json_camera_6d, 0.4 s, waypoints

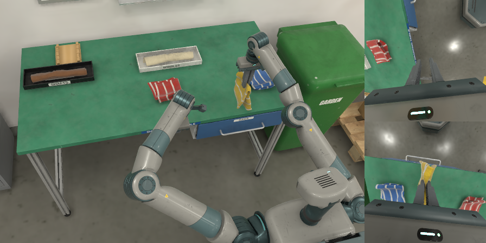R 302 -177 1610, -5 59 80, -97 16 -18, 7. L -24 24 1470, -11 38 92, 22 91 -35, 26. Base. Camera 2195, 5 -60 -80
{"right": {"position": [0.302, -0.177, 1.610], "rotation": [0.231, 0.789, -0.569, -0.972, 0.157, -0.177], "gripper": 0.007}, "left": {"position": [-0.024, 0.024, 1.470], "rotation": [0.970, -0.162, 0.180, 0.217, 0.911, -0.350], "gripper": 0.026}, "base": [0.000, 0.000, 0.000]}

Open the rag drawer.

{"right": {"position": [0.302, -0.177, 1.609], "rotation": [0.232, 0.789, -0.569, -0.972, 0.158, -0.177], "gripper": 0.007}, "left": {"position": [-0.023, 0.025, 1.468], "rotation": [0.970, -0.162, 0.180, 0.217, 0.911, -0.350], "gripper": 0.026}, "base": [0.001, 0.000, 0.000]}
